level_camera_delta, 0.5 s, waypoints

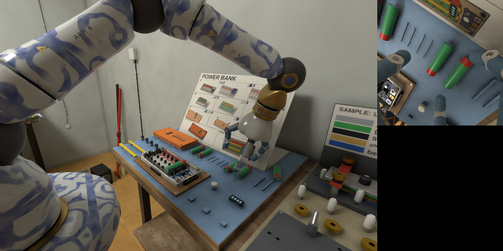R 146 264 474, -25 93 28, 61 37 -70, 86, tips 0 -51 147, 44 26 147, -44 26 147. Base. Camera 1184, 0 33 94, 100 1 0

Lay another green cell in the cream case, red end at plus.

R501524499500500500501t500500500i500500500m500500500 B500500500
